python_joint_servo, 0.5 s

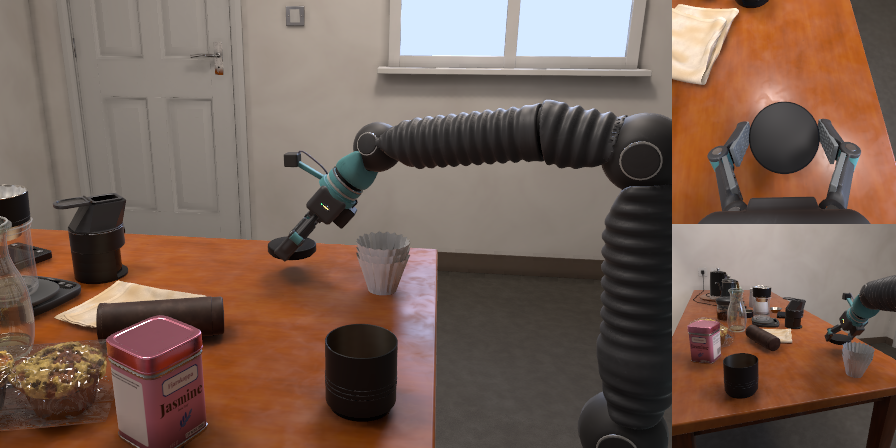R joints 21 -2 102 18 42 153, 596 -150 54, 65 -3 -76, -4 -100 0, 82. Torso joints 141. Camera 355 867 430, 15 -94 -31, -99 -15 0
arm.servo_j([0.358, -0.035, 1.779, 0.308, 0.738, 2.666])
arm.gripper.move(0.082)
torso.move(0.141)

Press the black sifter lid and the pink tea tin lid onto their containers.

arm.servo_j([0.260, -0.190, 1.853, 0.447, 0.892, 2.424])
arm.gripper.move(0.068)
